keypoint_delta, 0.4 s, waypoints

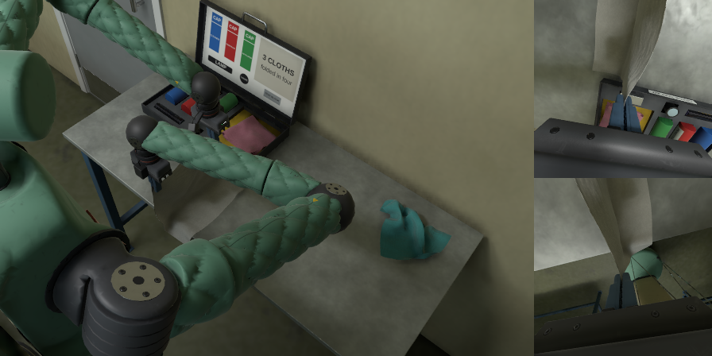R -274 1146 846, 2 100 -7, 76 -6 -64, 2. L -122 1144 1029, 8 100 1, -77 6 64, 2. Base. Camera 1317, 3 79 61, 100 -3 0

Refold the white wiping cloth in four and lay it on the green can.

R467541527499501502506500496 L467541528497500501504499495 B500500500
